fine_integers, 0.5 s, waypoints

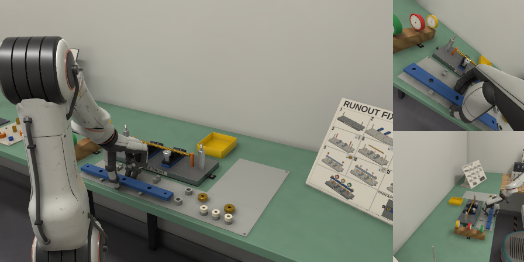R 474 221 6, 0 0 -100, 100 0 0, 45, tips 21 33 177, 34 100 178, 9 99 178, -14 57 94, -30 55 85. Base. Camera -307 -487 651, 79 45 -42, 49 -87 0
47412,22092,605,-22173,-22166,-8,4499,2127,3320,17694,3374,9956,17799,898,9941,17794,-1395,5708,9404,-3047,5518,8451,0,0,0

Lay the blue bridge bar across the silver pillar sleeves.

47415,22093,637,-22184,-22164,-60,3222,2137,4059,17696,3375,9334,17802,897,9319,17797,-1398,5713,9358,-3024,5517,8444,-13,-10,-2
